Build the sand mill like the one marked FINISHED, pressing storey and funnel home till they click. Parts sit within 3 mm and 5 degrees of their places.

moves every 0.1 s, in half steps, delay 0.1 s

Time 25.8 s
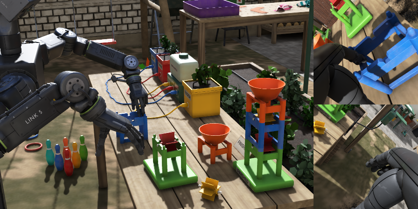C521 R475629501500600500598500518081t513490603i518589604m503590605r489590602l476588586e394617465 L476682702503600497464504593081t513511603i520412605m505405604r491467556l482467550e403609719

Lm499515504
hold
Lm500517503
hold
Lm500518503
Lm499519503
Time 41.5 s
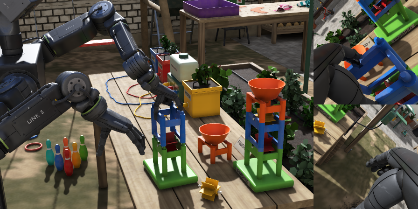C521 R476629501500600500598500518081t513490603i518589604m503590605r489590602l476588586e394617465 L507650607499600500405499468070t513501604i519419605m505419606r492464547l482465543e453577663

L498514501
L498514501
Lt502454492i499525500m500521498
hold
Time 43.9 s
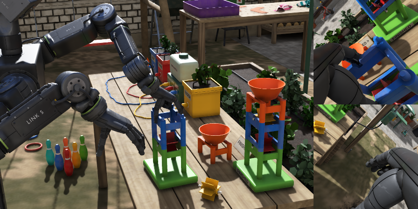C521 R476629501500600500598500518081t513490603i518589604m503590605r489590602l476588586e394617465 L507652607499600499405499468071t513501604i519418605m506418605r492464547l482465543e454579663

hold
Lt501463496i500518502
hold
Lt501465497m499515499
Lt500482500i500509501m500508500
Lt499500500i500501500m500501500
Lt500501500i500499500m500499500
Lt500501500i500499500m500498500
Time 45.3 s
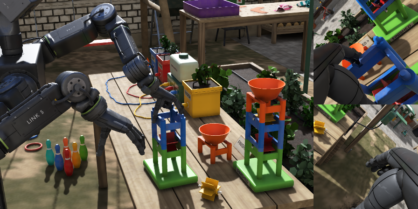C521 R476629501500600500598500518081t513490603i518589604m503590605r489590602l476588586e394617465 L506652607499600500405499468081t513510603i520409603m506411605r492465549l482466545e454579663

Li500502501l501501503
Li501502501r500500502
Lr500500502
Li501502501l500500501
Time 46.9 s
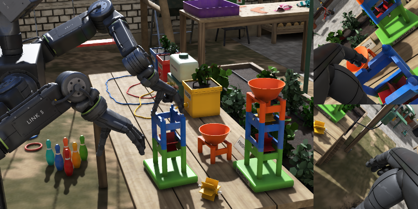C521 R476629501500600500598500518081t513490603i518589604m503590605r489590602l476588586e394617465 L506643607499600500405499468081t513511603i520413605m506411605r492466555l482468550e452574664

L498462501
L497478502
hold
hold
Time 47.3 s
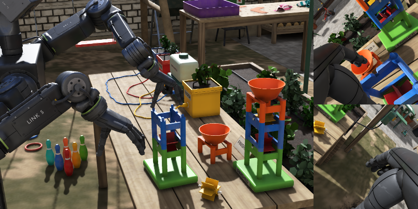C521 R476629501500600500598500518081t513490603i518589604m503590605r489590602l476588586e394617465 L506638607499600499405499468081t513511603i520415605m506411605r492466555l482468550e450572665

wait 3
Ri501500500r500493501l500499501
Rm501500500r500468497l501483506
Ri502500500m502500500r501447475l505457499
Rr502456458l506448476
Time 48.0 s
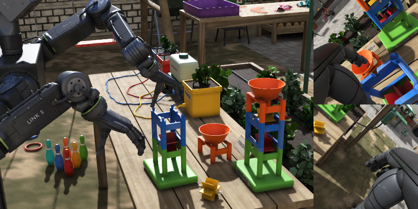C521 R476629501500600500598500518081t513490603i519589604m504590605r490567602l477577591e394617465 L506638607499600500405499468081t513511603i519415606m506411605r492466555l482468550e450572665

Rr501478462l504466460
Rr500497479
Rr500500492l500501485
Rr501500496l500500496
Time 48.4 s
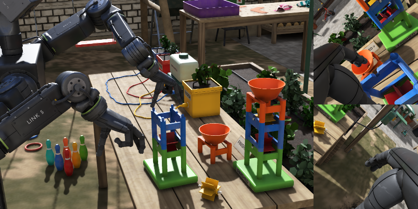C521 R476629501500600500598500518081t513489603i520589604m505590605r491534559l482533553e394617465 L506638607499600500405499469081t513511603i520415606m506411605r492466555l482468550e450572665

Rr501500498l500500498 L496494512499504498500e493490507
L493486532499512498500e479482529
Rr500500499 L488474560500522500500e464480561
L483462585500530500500e449488591
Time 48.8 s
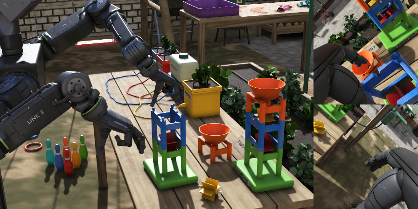C521 R476629501500600500598500518081t513489603i520589604m505590605r492534556l482533550e394617465 L506637609499600499404499472081t513511603i519415606m506411605r492466555l482468550e447569669

L478454602500536500500e435496610
L479452610500538500500e425504617
L479454607500538500500e424512608
L479456597500536500500e428518593
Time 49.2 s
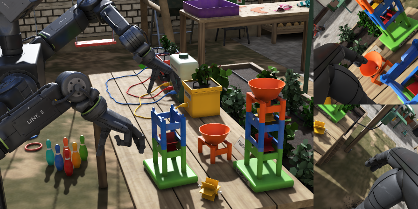C521 R476629501500600500598500518081t513489603i520589604m505590605r492534555l482533550e394617465 L503630626499600500400499492081t513511603i519415606m506411605r492466555l482468550e436569688

L484464582500530500500e439520574
L486472563500524500500e452518553
L489480544500516500500
L493488525
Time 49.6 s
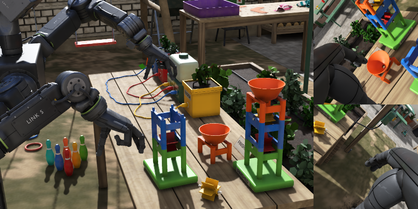C521 R476629501500600500598500518081t513489603i520589604m505590605r492534555l482533550e394618465 L501624639499600499400499510081t513511603i519415606m506410605r492466555l482468550e426572699

hold
hold
L498500501
hold
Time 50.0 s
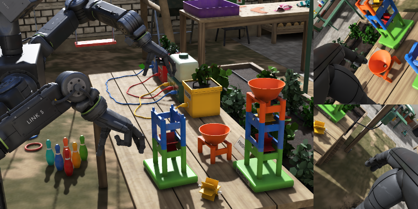C521 R476629501500600500598500518081t513489603i520589604m505590605r492534555l482533550e394618465 L500623641499600500401499512081t513511603i519415606m506410605r492466555l482468550e425573700

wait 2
R499498503
R504500509502494499500
R512502521508486497500e517506500
R522506538514474495500e526516499
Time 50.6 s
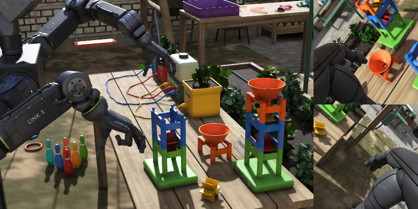C521 R477629502500600501598500521081t513489603i520589604m505590605r492534555l482533550e395618465 L500623641499600500401499512081t513511603i519415606m506410605r492466555l482468550e426573700

R533506555519464492500e542522500
R543504573524454489500e557522502
R551496584526448485500e563518500
R555490593528444481500e569512501
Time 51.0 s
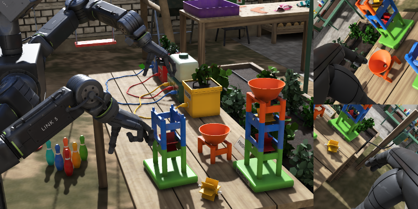C521 R484630513503599514590491543081t513489603i520589604m505590605r492534555l482533550e403621465 L500623641499600500401499512081t513511603i519415606m506410605r492466555l482468550e426573700

R558484594527444476500e573504503
R560476590525448473500e574494505
R560472580523454470500e567484505
R558470567519462468500e563476507
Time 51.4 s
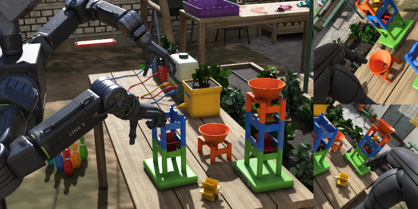C521 R495627529510595530570472566081t513489603i520589604m505590605r492534555l482533550e416620465 L500623641499600500401499512081t513511603i519415606m506410605r492466555l482468550e426573700

R557470551516472470500e549470505
R554472533511482470500e539466504
R550474516508490473500e526466502
R543478506506496477500e518472502
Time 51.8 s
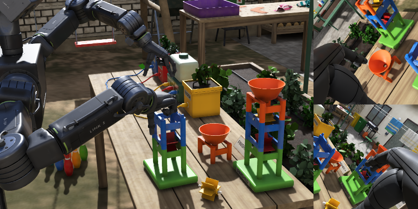C521 R504622536520590539554457572081t513489603i520589604m505590605r492534555l482533550e423615466 L500623641499600500401499512081t513511603i519415606m506410605r492466555l482468550e425573700

R533482499504498481500e510476500
R524486496503500486500e504480499
hold
hold
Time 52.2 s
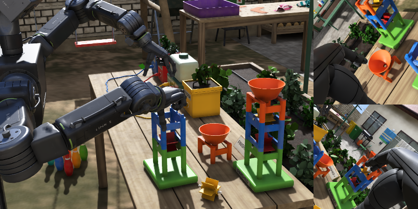C521 R510620536528587541550451571081t513489603i520589604m505590605r492534555l482533550e425611466 L500623641499600500401499512081t513511603i519415606m506410605r492466555l482468550e425572700

hold
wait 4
R494496502
hold
hold
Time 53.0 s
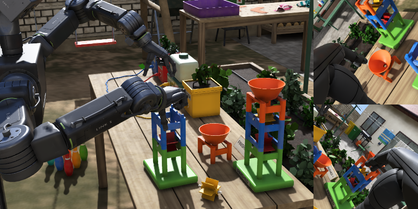C521 R510619536528587541550450571081t513489603i520589604m505590605r492534555l482533550e425611466 L500623641499600500401499512081t513511603i519415606m506410605r492466555l482468550e425572700

hold
R503520508t500502501i500495501m500498500
R510544515t500507501i500490501m500492500e513526505
R521572524t500511501i500486501m500488500e527572515
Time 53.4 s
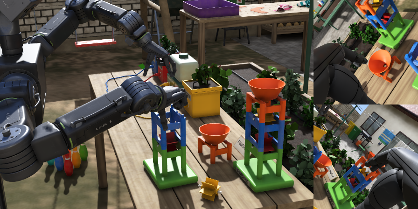C521 R510621536528587541550450571081t513491604i520585605m505588605r492534555l482533550e425611466 L500623641499600500401499512081t513511603i519415606m506410605r492466555l482468550e425572700

R529592536t500513501i500488500m500488500
R535606544t500512500i500489500m500488500
R537610547t500511500i500491500m500488500
R536610545501502497500t500505500i500496500m500495500
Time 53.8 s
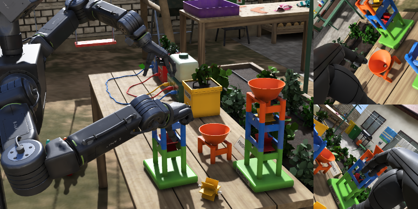C521 R516637541528587541550450571053t513506605i520570606m505573605r492534555l482533550e431627471 L500623641499600500401499512081t513511603i519415606m506410605r492466555l482468550e425572700

R535610544t500504500i500497500m500495500
R535612544t500500499i500499500m500499500
R537612543t500510499i500494499m500494499r500500499l501500499
R537612543t500501500i500499500m500499500r499500500l501500500
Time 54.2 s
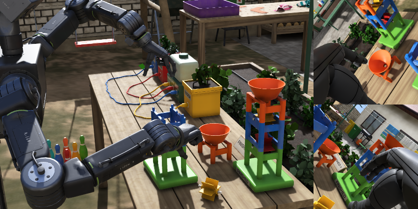C521 R523656549529586541550449570043t513511604i520566606m505567605r492534555l482533550e436641479 L500623641499600500401499512081t513511603i519415606m506410605r492466555l482468550e425572700

R536610541t500508499i500497499m500496499r500500499
R533602540t500498500i500503500m500501500r500500501
R528590537
R523570530
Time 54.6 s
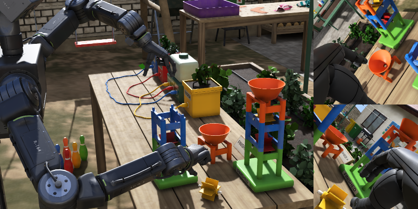C521 R529674556529586542550449570036t513515604i520564605m505564605r492534555l482533550e440652489 L500623641499600500401499512081t513511603i519415606m506410605r492466555l482468550e425572700

R516552523
R507530514
hold
hold
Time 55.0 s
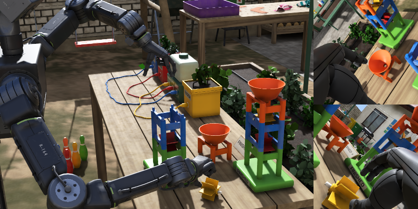C521 R532683559529586541550450570040t513513604i520566605m505565605r492534556l482533550e442656494 L500623641499600500401499512081t513511603i519415606m506410605r492466555l482468550e425572700

hold
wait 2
R500498500
R502498499
hold
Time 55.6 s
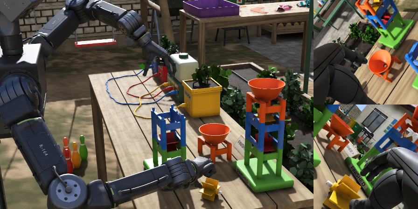C521 R532683559529586541550450570040t513513604i520566605m505565605r492534556l482533550e442656494 L500623641499600500401499512081t513511603i519415606m506410605r492466555l482468550e425572700

hold
hold
R503514508t500503500i500497500m500498500
R509530516t500505500i500495500m500496500
R512542521m500496500
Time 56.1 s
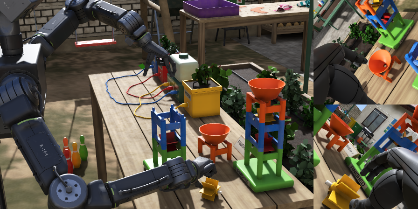C521 R533684560529586541550450571037t513514604i520564605m505564605r492534556l482533550e442657496 L500623641499600500401499512081t513511603i519415606m506410605r492466555l482468550e425572700

R512542521t500504500i500495500m500496500
R510534518t500503500i500496500m500496500
R506524513t500503500i500496500m500496500
R503514508t500503500i500496500m500496500
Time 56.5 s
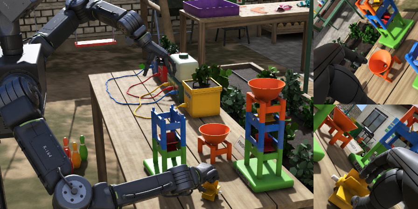C521 R535691563529586541550450570027t513519604i520558605m505559605r492534556l482533550e444660501 L500623641499600500401499512081t513511603i519415606m506410605r492466555l482468550e425572700

Rt500503500i500496500m500496500
Rt500503500i500496500m500496500
Rt500503500i500496500m500496500
Rt500503500i500496500m500496500
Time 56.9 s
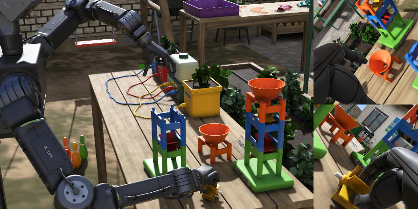C521 R535693564529586541550450570018t513523604i520553605m505554605r492534556l482533550e444660501 L500623641499600500401499512081t513511603i519415606m506410605r492466555l482468550e425572700

Rt499503500i500495500m500496500
Rt499503500i500495500m500496500
Rt500503500i500495500m500496500
Rt500504500i500495500m500496500
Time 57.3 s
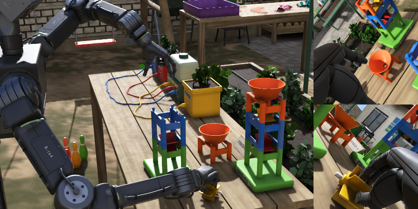C521 R536693564529586541550450570009t512527604i520548605m505549605r492534556l482533550e444660501 L500623641499600500401499512081t513511603i519415606m506410605r492466555l482468550e425572700

R498494501i500495500m500496500
R498472501t500504500i500499499m500496500e509484489
R497442502500496500500t500504500i500500499m500496500
R491408511500488500500t501500500i500499500m501500500
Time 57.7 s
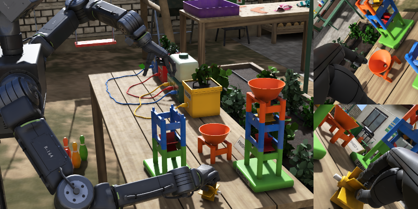C521 R536690564529586541550450571002t513530604i520544605m505544605r492534556l482533550e445658500 L500623641499600500401499512081t513511603i519415606m506410605r492466555l482468550e425572700

R484384519500478500500t502517493i497489496m499493495r500500498l500500499
R478370528500468500500t504532482i495480491m498485490l500500498
R475368534500462500500t507541470i494477486m498480485r500500497
R473366535500458500500t507539472i494478487m498481487l501500498
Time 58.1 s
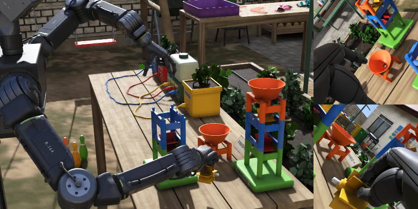C521 R533672567524586544540450576000t513533603i519542605m505543604r492534554l482533549e450651497 L500623641499600500401499512081t513511603i519415606m506410605r492466555l482468550e425572700

R475366537500458500500i494477486m498480486r500500498l501500498
R473366538500456500500r500500498
R471366539500456500500i493477487r500500498l500500498
R467368544500456500500e563434534
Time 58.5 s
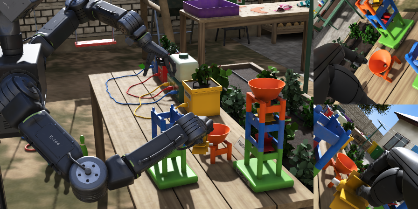C521 R529650574513587548520450584000t513534603i520542605m505543604r492533552l483533547e459644501 L500623641499600500401499512081t513511603i519415606m506410605r492466555l482468550e425572700

R465372548501454502500i493477486r500500498l500500498e562416530
R459382557501454502500e559406530
R452398565500452500500e553408534
R444434578502456499500r500501498l500501499e544424535
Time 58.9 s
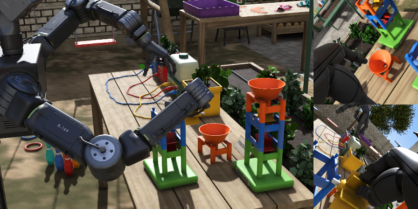C521 R523629582499587550498450587000t513534603i520542605m505543604r492533550l482533545e469629506 L500623641499600500401499512081t513511603i519415606m506410605r492466555l482468550e425572700

R437474588502460499500e533450538
R436514590501466502500
R443542579501474502500
R457552557500482500500
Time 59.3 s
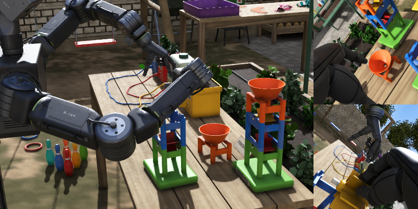C521 R512625597488587548478450584000t513534603i520542605m505543604r492534548l482534544e473624512 L500623641499600500401499512081t513511603i519415606m506410605r492466555l482468550e425572700

R474550533r500501499l500501499
R486534515
hold
hold
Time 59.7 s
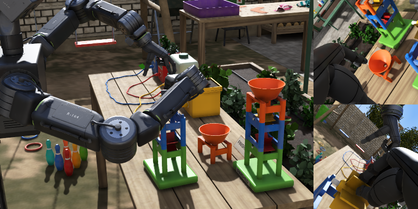C521 R508633602485587548473450582000t513534603i520542605m505543604r492535547l482535543e473628514 L500623641499600500401499512081t513511603i519415606m506410605r492466555l482468550e425572700

Rr499501500
hold
hold
R499500506499498506500
R498504511497496509500
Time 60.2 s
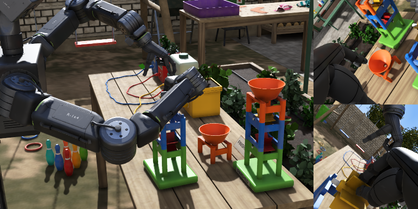C521 R508633603484587548473450582000t513534603i520542605m505543604r491536547l482535543e473628514 L500623641499600500401499512081t513511603i519415606m506410605r492466555l482468550e425572700

R497516514496494512500
R497526514496496512500e508500522
R497534509e505498511
R496534505498498504500e502496503
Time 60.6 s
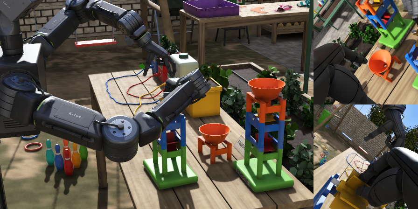C521 R508637605477586545475450583000t513534603i520542605m505543604r491536547l482535543e474628517 L500623641499600500401499512081t513511603i519415606m506410605r492466555l482468550e425572700

R497524499
hold
hold
hold
